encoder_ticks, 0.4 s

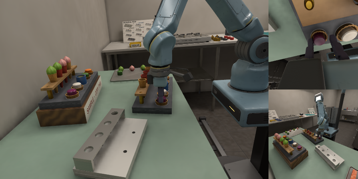R joints -7 35 29 112 -38 46 49, 477 219 910, 0 0 -100, -16 -99 0, 41. Torso joints 508. Base. Camera 529 814 1186, 6 -93 -37, -100 -4 -8
1973,2452,2374,3317,1618,2571,2600,41,508,0,0,2048

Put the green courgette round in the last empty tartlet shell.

1989,2428,2387,3306,1630,2609,2564,41,508,0,0,2048
